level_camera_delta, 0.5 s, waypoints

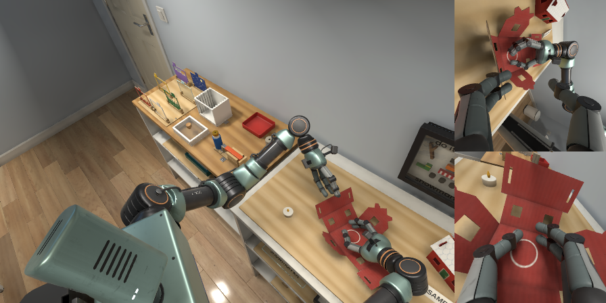R 248 944 431, -36 46 81, 80 -30 52, 20, tips 0 -21 146, 12 17 147, -12 17 147. L 192 816 502, 33 60 -73, 14 -79 -59, 60, tips 0 39 146, 12 -38 146, -12 -38 146. Base. Camera 982, -14 74 66, 98 18 0

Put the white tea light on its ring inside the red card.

R521488452488514524519t500489499i500514499m500514500 L403524523560524484494t500497500i500503500m500503500 B500500500
